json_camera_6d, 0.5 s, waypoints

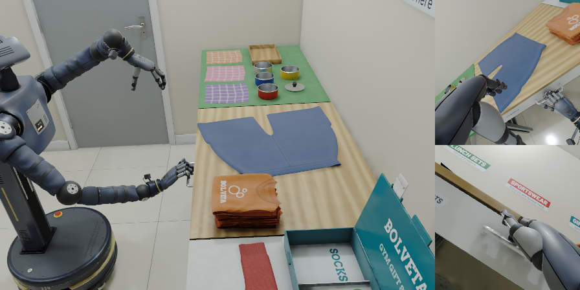R -117 139 1669, 91 14 38, 31 -85 -43, 0, tips 64 96 80, 23 80 105, 5 84 111, -13 78 106, -32 69 91. L -276 -230 1491, 5 83 55, -100 4 3, 96, tips 15 12 123, 21 -106 124, 4 -106 125, -13 -107 122, -28 -104 102. Base. Camera 1052, -5 -83 -55
{"right": {"position": [-0.117, 0.139, 1.669], "rotation": [-0.260, -0.512, 0.819, 0.310, -0.847, -0.431], "gripper": 0.000, "thumb": [0.064, 0.096, 0.080], "index": [0.023, 0.080, 0.105], "middle": [0.005, 0.084, 0.111], "ring": [-0.013, 0.078, 0.106], "little": [-0.032, 0.069, 0.091]}, "left": {"position": [-0.276, -0.230, 1.491], "rotation": [0.000, 0.552, -0.834, -0.999, 0.043, 0.029], "gripper": 0.096, "thumb": [0.015, 0.012, 0.123], "index": [0.021, -0.106, 0.124], "middle": [0.004, -0.106, 0.125], "ring": [-0.013, -0.107, 0.122], "little": [-0.028, -0.104, 0.102]}, "base": [0.000, 0.000, 0.000]}

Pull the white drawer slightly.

{"right": {"position": [-0.112, 0.146, 1.670], "rotation": [-0.359, -0.508, 0.783, 0.307, -0.856, -0.415], "gripper": 0.000, "thumb": [0.064, 0.096, 0.080], "index": [0.023, 0.081, 0.105], "middle": [0.004, 0.085, 0.112], "ring": [-0.013, 0.078, 0.106], "little": [-0.031, 0.065, 0.090]}, "left": {"position": [-0.275, -0.229, 1.491], "rotation": [0.000, 0.552, -0.834, -0.999, 0.042, 0.028], "gripper": 0.096, "thumb": [0.015, 0.012, 0.123], "index": [0.021, -0.106, 0.124], "middle": [0.004, -0.106, 0.125], "ring": [-0.013, -0.107, 0.122], "little": [-0.028, -0.104, 0.102]}, "base": [0.000, 0.000, 0.000]}
